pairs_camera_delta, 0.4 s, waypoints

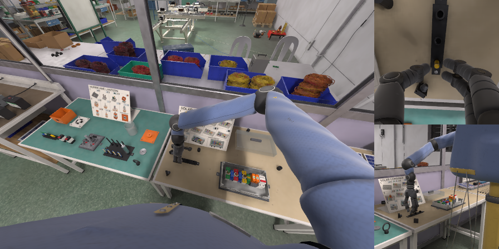R -54 239 919, 0 64 77, -24 75 -62, 24, tips 0 -25 176, 15 22 178, -15 22 178. Base. Camera 906, 0 -64 -77

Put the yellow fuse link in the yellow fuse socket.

position x=+0 y=+1 z=+2 rotation rx=-0.3 ry=+0.4 rz=-0.3 grip=-8 thumb thumb_x=+0 thumb_y=+5 thumb_z=+0 index index_x=+0 index_y=-5 index_z=+0 middle middle_x=+0 middle_y=-5 middle_z=+0
